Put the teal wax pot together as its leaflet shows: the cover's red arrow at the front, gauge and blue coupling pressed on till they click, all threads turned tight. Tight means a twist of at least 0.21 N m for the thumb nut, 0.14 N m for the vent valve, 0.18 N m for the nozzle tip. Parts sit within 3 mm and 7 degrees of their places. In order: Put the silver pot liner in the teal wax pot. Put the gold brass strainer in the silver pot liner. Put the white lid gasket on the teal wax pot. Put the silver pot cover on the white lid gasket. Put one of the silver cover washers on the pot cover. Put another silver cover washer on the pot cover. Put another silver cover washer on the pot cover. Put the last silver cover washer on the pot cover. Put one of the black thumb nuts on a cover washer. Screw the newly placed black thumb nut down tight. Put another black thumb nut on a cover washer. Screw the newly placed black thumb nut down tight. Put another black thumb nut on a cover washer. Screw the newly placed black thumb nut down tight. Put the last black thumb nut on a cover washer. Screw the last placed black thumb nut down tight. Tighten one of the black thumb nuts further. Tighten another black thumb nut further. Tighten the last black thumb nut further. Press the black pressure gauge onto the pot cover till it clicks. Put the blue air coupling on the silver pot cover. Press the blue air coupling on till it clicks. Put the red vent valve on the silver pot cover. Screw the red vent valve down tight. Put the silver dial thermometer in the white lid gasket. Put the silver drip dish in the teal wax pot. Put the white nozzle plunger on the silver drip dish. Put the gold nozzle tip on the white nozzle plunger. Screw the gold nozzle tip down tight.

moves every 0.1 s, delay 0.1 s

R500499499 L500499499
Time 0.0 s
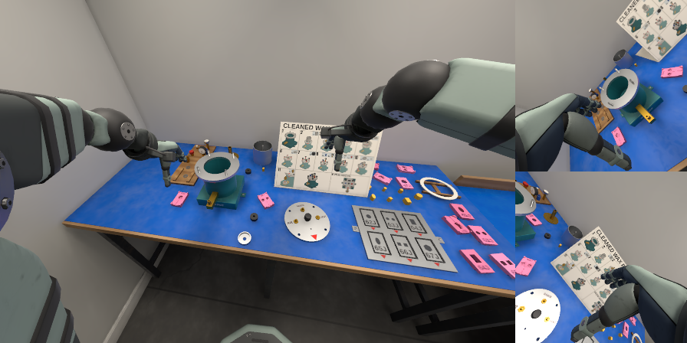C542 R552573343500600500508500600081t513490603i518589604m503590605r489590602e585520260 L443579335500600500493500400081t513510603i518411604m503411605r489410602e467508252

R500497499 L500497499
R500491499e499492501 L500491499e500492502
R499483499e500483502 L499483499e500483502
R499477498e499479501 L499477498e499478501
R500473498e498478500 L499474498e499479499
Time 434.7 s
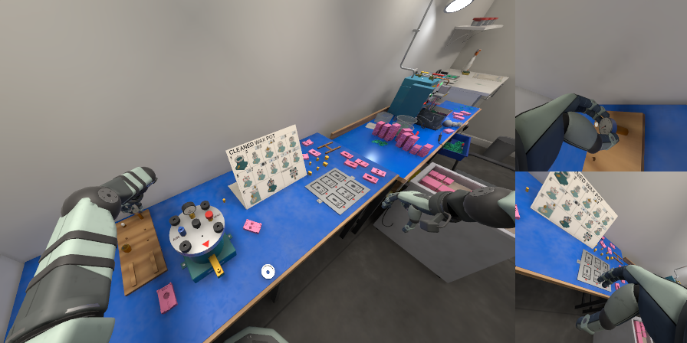C542 R598606316502600500491501600064t513501605i520578606m506578606r492534556e625559230 L368657357499600499600501492026t513481605i520443606m505442606r492466555e413575300

Lt501485496i499506498m500506497
Li499507498m500507498
L500497498r500500498
L500494498r500500498
L500489498r500500498
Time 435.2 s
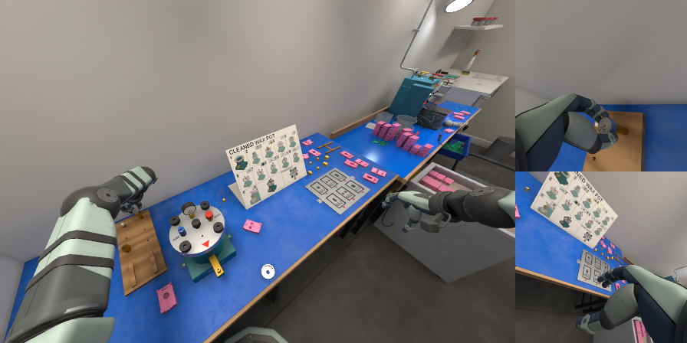C542 R598606316502600500491501600064t513501605i520578606m506578606r492534556e625559230 L368657357499600499600501492024t513479604i520443605m505443605r492466551e413575300

L500482498
L500478499r500500498
L500477499
L501476498
L503475498500501500500t500487497r500499499
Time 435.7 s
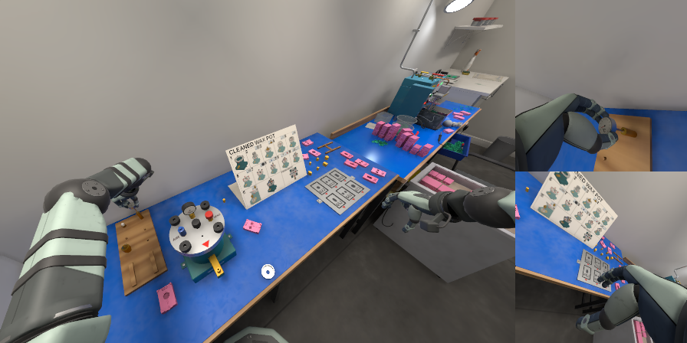C542 R598606316501600500491501600064t513501605i520578606m506578606r492534556e625559230 L368646357499600499600501492024t513479604i520443605m505443605r492466549e412568299

L509474496500502500500
L519473495500503500500
L528471493500504500500r499499499
L536469491500506500500
L539469490500507500500e510464490
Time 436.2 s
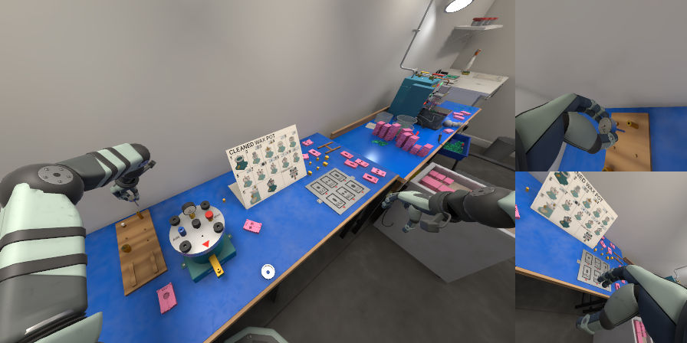C542 R598606316502600500491501600064t513501605i520578606m506578606r492534556e625559230 L378632354499600500599501487024t513480604i520443605m505443605r492465548e410555294

L540469490500507500500e519461491
L540469490500506500500e522464491
L540469490500506500500e521469490
L539470490500506500500e523470488
L539470490500507499500e525471487
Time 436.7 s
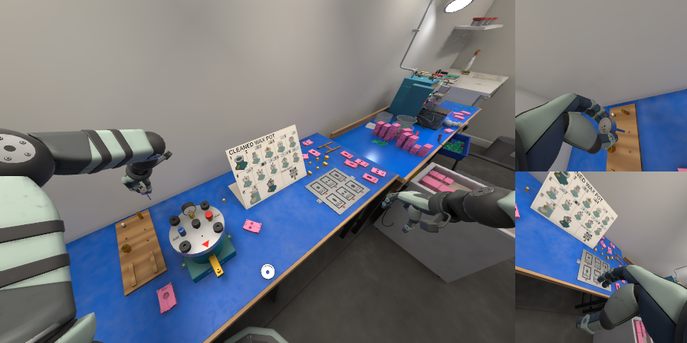C542 R598606316501600500491501600064t513501605i520578606m506578606r492534556e625559230 L400615349499600500597501474024t513480604i520443605m505443605r491464547e418535288

L539469490500507499500e521476487
L539470490499506500500e523478486
L538471490499506500500e527478485
L537472490500506500500
L531476491500505499500
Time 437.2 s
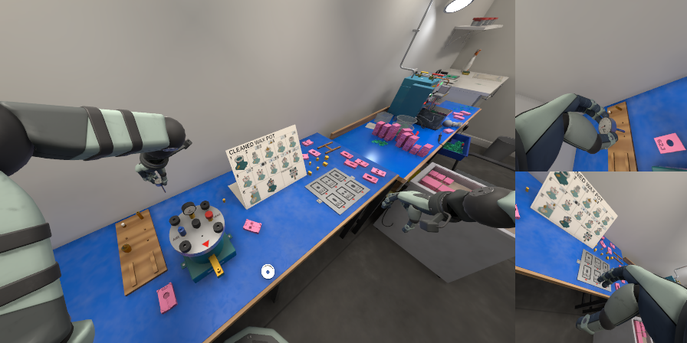C542 R598606316501600500491501600064t513501605i520578606m506578606r492534556e625559230 L421599344499600500593501463024t513480604i520443605m505443605r491464547e431520279

L520483494500504499500
L510491497
L503497498
hold
hold
